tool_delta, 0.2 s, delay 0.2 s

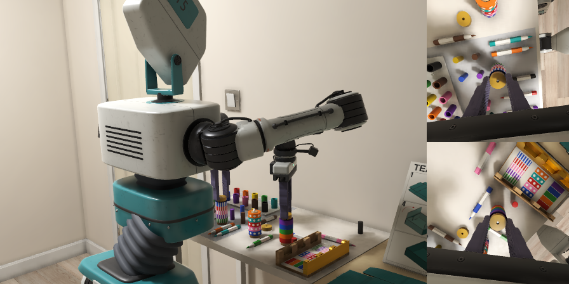R 203 513 1396, 0 100 0, -35 0 -94, 35. L 6 513 1592, 0 100 0, -76 0 -65, 35. Base. Camera 618, -1 20 98, 100 4 0

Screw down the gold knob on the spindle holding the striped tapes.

R500500514500500532490 L500500513500500534489 B500500500
